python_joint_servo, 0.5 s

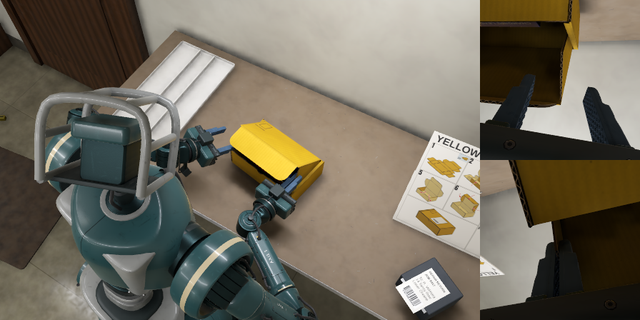R joints 17 33 -64 117 -51 -68 83, 470 -107 115, 99 0 -13, 0 100 0, 2. L joints 28 48 -67 138 -17 -72 62, 426 120 153, 90 -19 -40, 27 95 16, 54. Torso joints 381. Base. Camera -147 -510 1366, 38 38 -84, 67 -74 -4
right.servo_j([0.300, 0.568, -1.122, 2.035, -0.895, -1.184, 1.457])
right.gripper.move(0.002)
left.servo_j([0.495, 0.839, -1.176, 2.402, -0.297, -1.256, 1.078])
left.gripper.move(0.054)
torso.move(0.381)
base.move(0.000, 0.000, 0.000)

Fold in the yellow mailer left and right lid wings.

right.servo_j([0.300, 0.570, -1.121, 2.035, -0.889, -1.181, 1.460])
right.gripper.move(0.000)
left.servo_j([0.979, 0.933, -1.083, 2.340, 0.838, -1.266, 0.475])
left.gripper.move(0.085)
